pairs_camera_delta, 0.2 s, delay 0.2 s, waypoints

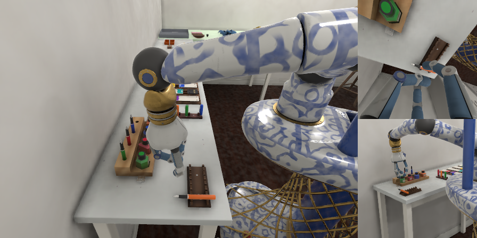R -15 116 482, 11 80 59, 99 -5 -12, 25, tips 0 20 122, 18 10 146, -18 11 147. Base. Camera 471, 2 -83 -56

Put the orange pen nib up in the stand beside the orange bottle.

position x=+35 y=+25 z=-10 rotation rx=-2.0 ry=+8.8 rz=-15.5 grip=+1 thumb thumb_x=+0 thumb_y=+0 thumb_z=-1 index index_x=+1 index_y=+0 index_z=+0 middle middle_x=-1 middle_y=+0 middle_z=+0 | base forward=+1 left=+0 turn_left=+0.0
